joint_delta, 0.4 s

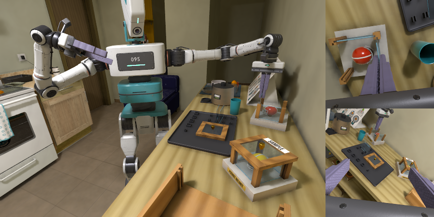R joints 62 45 -17 114 -59 83 -40, 372 -87 371, 0 92 -39, 94 14 32, 128. L joints 94 100 -79 83 -89 102 -53, 299 644 137, 5 -4 -100, -60 -80 0, 2. Torso joints 374. Base. Camera 1119 136 446, -92 0 -39, 2 100 -6

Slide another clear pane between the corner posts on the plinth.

R505499499498501501502500 L476515452514514428498498 T498 B500500500
